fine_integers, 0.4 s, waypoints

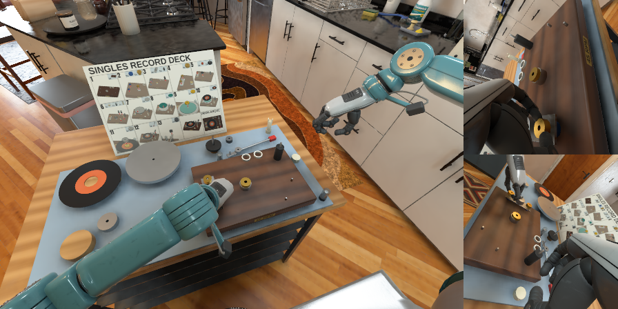R 457 -408 172, -1 0 -100, 43 91 0, 10, tips 17 29 106, 18 64 108, 6 43 74. L 402 -57 69, 23 20 -95, -64 77 1, 10, tips 18 -29 107, 18 -64 108, 6 -45 63. Base. Head -18 49. Camera 143 -24 561, 63 -20 -75, -30 -95 0
45735,-40820,17206,-6835,-30617,50,965,1727,2921,10649,1767,6438,10769,621,4333,7438,40232,-5750,6868,-9680,26815,1629,1046,1786,-2887,10678,1831,-6377,10772,643,-4489,6276,0,0,0,-3098,8478

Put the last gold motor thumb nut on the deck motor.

45785,-40886,17196,-6837,-30616,50,970,1720,2927,10648,1708,6483,10760,615,4339,7397,40235,-5755,6469,-8965,27038,1513,0,1835,-3596,10362,1961,-5493,10364,645,-4467,6345,-2,75,-2,-3093,8477
